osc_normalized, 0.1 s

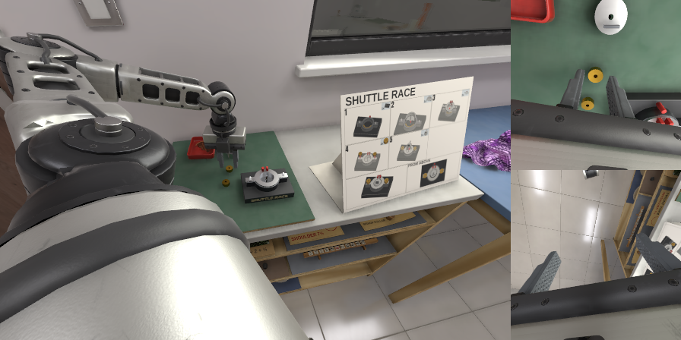R 318 -125 372, 0 0 -100, 0 100 0, 110. L 272 475 45, 0 0 -100, 78 -63 0, 33. Base. Head 55 45. Camera 87 67 450, 41 58 -70, 82 -57 0

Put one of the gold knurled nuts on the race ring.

[0.000, 0.000, 0.000, 0.000, 0.000, 0.000, -1.00, -0.001, 0.001, -0.036, 0.000, 0.000, 0.000, 0.40, 0.000, 0.000, 0.000, 0.000, 0.000]
